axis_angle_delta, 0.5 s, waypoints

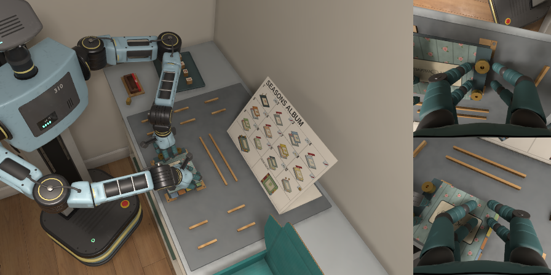R 547 157 73, 6 64 -77, 100 -9 0, 17, tips 19 -16 131, 19 17 131, -19 16 131, -19 -16 131. L 405 189 65, 0 0 -100, -92 40 0, 33, tips 19 25 131, 19 -25 131, -19 -24 131, -19 24 131. Base. Camera 903 -374 1132, -30 53 -79, 84 54 4

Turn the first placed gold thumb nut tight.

right position: 0.0 0.0 -0.6; rotation: -0.58 0.14 -0.80 0.6; gripper: 1.7; thumb: 0.0 0.0 0.0; index: 0.0 0.0 0.0; middle: 0.0 0.2 0.2; ring: 0.0 -0.4 0.1
left position: -2.1 -0.5 -0.1; rotation: 0.00 0.00 1.00 74.4; gripper: 3.4; thumb: 0.0 0.1 0.0; index: 0.0 -0.1 0.0; middle: 0.0 0.1 0.0; ring: 0.0 0.0 0.0
base: 0.0 0.0 0.0
